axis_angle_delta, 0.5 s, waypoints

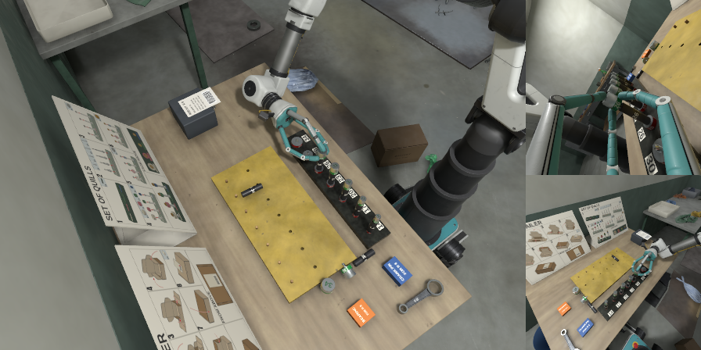R 352 -245 111, -3 100 -3, 2 -2 -100, 25, tips 0 -20 199, 15 8 199, -18 8 199. Base. Camera 765 130 946, -25 -43 -87, -82 57 -4

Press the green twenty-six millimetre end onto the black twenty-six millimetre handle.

position: 0.0 0.0 -1.9; rotation: 0.99 0.15 0.02 3.2; gripper: 1.0; thumb: 0.0 0.7 -0.2; index: -2.1 -0.2 -0.6; middle: 2.1 -0.2 -0.7
base: 0.0 0.0 0.0
